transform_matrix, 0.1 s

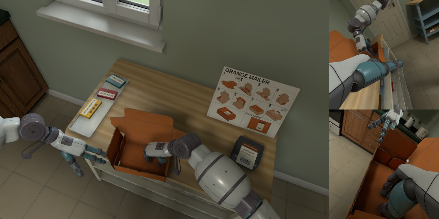R 592 -38 843, 0 0 -100, 6 100 0, 20, tips 21 38 153, 30 78 154, 6 78 155. L 473 256 885, 3 -9 -100, -24 96 -10, 60, tips 99 -85 120, 33 -156 140, 6 -176 139. Base. Camera 224 -156 1823, 55 15 -82, 34 -94 6
right matrix: -0.998 0.058 -0.003 0.592 0.058 0.998 -0.003 -0.038 0.003 -0.003 -1.000 0.843; gripper: 0.020; thumb: 0.021 0.038 0.153; index: 0.030 0.078 0.154; middle: 0.006 0.078 0.155
left matrix: -0.969 -0.245 0.035 0.473 -0.247 0.965 -0.093 0.256 -0.011 -0.098 -0.995 0.885; gripper: 0.060; thumb: 0.099 -0.085 0.120; index: 0.033 -0.156 0.140; middle: 0.006 -0.176 0.139
base: 0.000 0.000 0.000

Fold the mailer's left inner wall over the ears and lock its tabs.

right matrix: -0.998 0.055 -0.004 0.591 0.055 0.998 0.003 -0.039 0.004 0.003 -1.000 0.832; thumb: 0.021 0.039 0.153; index: 0.030 0.079 0.155
left matrix: -0.968 -0.248 0.025 0.473 -0.250 0.965 -0.085 0.257 -0.003 -0.088 -0.996 0.881; gripper: 0.116; thumb: 0.029 0.009 0.153; index: 0.030 -0.131 0.154; middle: 0.005 -0.137 0.154
base: 0.000 0.000 0.001
